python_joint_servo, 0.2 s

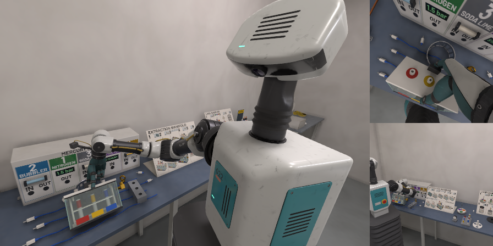R joints 12 54 93 58 -92 79, 431 -471 133, 1 65 -76, 31 -72 -62, 86, tips 15 -4 124, 24 98 125, 6 98 126, -10 42 56, -22 41 51. Torso joints 441. Base. Camera 246 242 685, -29 -90 -33, -96 29 7
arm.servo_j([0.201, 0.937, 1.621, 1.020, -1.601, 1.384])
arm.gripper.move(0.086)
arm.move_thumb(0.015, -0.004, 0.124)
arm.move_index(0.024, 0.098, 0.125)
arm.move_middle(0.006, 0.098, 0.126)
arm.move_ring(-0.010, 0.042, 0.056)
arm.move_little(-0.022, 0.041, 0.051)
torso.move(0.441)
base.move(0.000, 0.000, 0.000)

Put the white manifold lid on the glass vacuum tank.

arm.servo_j([0.143, 0.956, 1.711, 0.978, -1.575, 1.444])
arm.gripper.move(0.072)
arm.move_thumb(0.016, 0.028, 0.125)
arm.move_index(0.023, 0.081, 0.127)
arm.move_middle(0.006, 0.083, 0.125)
arm.move_ring(-0.011, 0.042, 0.056)
arm.move_little(-0.021, 0.041, 0.051)
